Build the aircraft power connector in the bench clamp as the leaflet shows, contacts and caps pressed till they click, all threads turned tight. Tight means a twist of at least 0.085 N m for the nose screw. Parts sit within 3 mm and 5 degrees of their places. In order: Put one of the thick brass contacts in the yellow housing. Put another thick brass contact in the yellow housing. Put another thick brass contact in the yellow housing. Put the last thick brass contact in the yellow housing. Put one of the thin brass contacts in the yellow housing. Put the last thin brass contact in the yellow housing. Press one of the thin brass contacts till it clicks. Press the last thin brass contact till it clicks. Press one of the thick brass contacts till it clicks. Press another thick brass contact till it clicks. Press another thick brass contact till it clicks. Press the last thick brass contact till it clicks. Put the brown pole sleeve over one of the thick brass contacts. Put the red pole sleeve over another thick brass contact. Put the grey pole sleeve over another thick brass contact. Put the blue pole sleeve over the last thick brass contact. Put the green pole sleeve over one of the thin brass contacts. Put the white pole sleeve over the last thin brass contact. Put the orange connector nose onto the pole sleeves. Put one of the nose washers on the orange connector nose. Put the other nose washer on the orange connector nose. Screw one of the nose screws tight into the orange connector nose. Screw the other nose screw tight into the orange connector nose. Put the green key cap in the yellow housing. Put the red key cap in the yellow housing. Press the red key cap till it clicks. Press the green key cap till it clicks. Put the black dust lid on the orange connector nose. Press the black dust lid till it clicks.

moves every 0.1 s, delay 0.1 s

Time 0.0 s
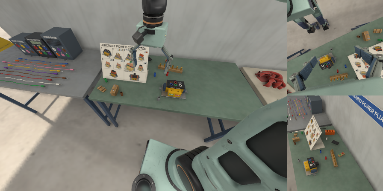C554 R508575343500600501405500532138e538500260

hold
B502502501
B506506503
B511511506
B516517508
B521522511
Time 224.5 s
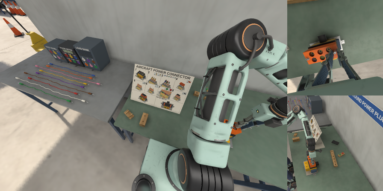C554 R641637296500600499597499477017e561534316

R500500501500446500500
R500499500500446501500e506483482
R500500500500447501500
R500500500500447500500
R500500499500447500500
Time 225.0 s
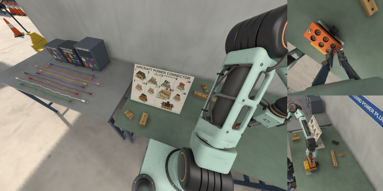C554 R641637296500600499572501570017e564525306

R500500499500446501500e507487481
R500500500500446501500
R500500501500447501500
R500499500500447501500
R500499500501448500500e506492484
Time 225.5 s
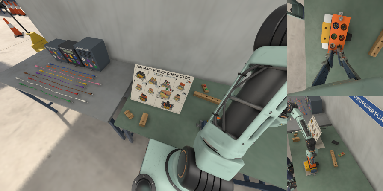C554 R641637296500600498480502598017e568518296

R500500500501447500500
R500500500500447501500
R500500499500447501500
R500500500500447500500
R499500500500447500500
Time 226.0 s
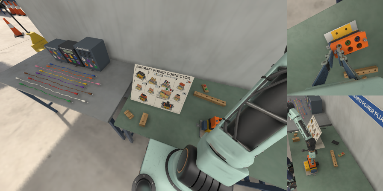C554 R641637296500600499407501536017e572514286

R499500500500447501500
R500500500500447501500
R501500500500447500500e504498490
R500500500500451500500
R500500500500469501500
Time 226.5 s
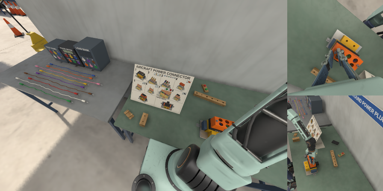C554 R641637296501600499418500442017e575512279

hold
R500500500
hold
R500500500500500500483
hold
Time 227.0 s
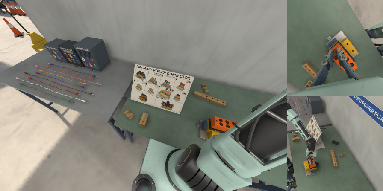C554 R641637296500600499430499428017e576511277

R500500500
hold
hold
hold
R500500500500501499500
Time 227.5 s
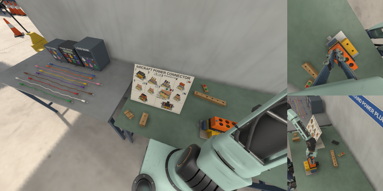C554 R641637296500600498431499428008e576511277

R500500500500508499500
R500499500500517500500
R500499500500532500500
R500499500500545499500
R500499501500551499500
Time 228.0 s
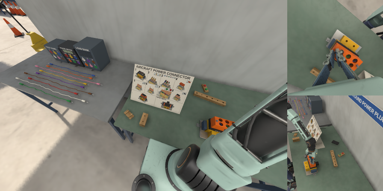C554 R641637296500600499410500457008e575512279

R500499501500551499500e493504515
R500499501500552499500
R500499501500552499500
R501499501500552499500
R501499501500552499500
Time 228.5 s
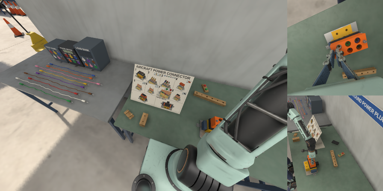C554 R641637296500600499413500550008e572514286

R501499501500553499500e492507519
R501499501499552499500
R501499501499552499500
R501499500500552499500
R502499500500552499500
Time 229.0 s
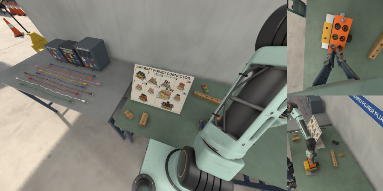C554 R640638296500600499493501600008e568518295

R502499500499552499500e491513521
R502499500499552499500
R502499500499552499500
R502499500500552499500e492516521
R502499500499551499500
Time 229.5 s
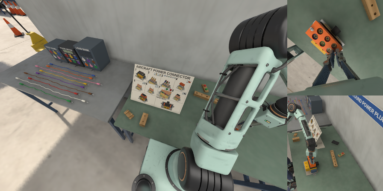C554 R640638297499600499578501562008e565524305

R501499500499552499500
R501499500499552499500
R501499500500552499500e494519518
R501498500499552499500
R501498500499552499500
